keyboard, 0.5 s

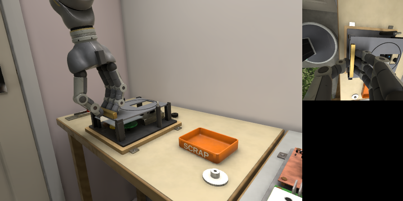R -141 133 475, 10 99 9, 73 -14 67, 10, tips 0 -19 176, 30 14 179, 0 14 178, -30 14 179. Camera 1028, -2 25 97, 100 7 0

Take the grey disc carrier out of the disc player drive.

> d1 r10 i1 l1 x10 thumb 0 19 -9 index 0 -9 -5 middle 0 -10 -4 ring 0 -10 -5
